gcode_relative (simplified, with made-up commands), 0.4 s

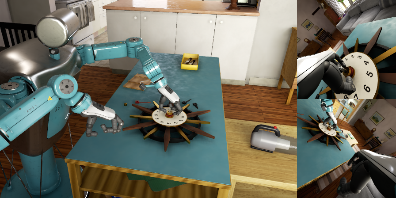R 500 -263 163, 0 0 -100, 91 42 0, 28, tips 16 17 107, 17 77 107, 6 44 74. L 668 101 53, -1 1 -100, -96 27 1, 20, tips 16 -22 106, 17 -72 108, 6 -44 74. Base. Camera 772 -893 655, -18 87 -47, 98 21 1

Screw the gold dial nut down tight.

T1 G91 G1 X0.0 Y0.0 Z0.0 A0.0 B0.0 C0.0 S28.6
T2 G91 G1 X-1.0 Y-0.5 Z0.9 A-0.4 B-0.3 C45.2 S20.7
